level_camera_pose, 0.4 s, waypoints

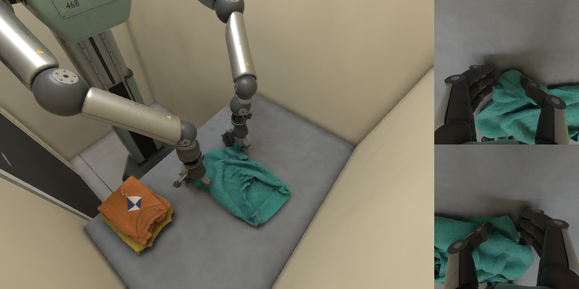R -91 766 355, 3 100 0, -83 2 55, 50, tips 0 -34 145, 23 33 147, 0 33 146, -23 33 147. L 72 761 528, -1 100 -4, 73 -2 -68, 50, tips 0 34 145, 23 -33 147, 0 -33 146, -23 -33 147. Base. Camera 785, -1 82 57, 100 2 0
R477691339503600500417502555050t500500500i500500500m500500500r500500500 L518690382499600496573498432050t500500500i500500500m500500500r500500500 B500500500

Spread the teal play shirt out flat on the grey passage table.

R477692339503600500417502556051t500499500i500500499r500499500 L518692382500600496573497432051m500499500
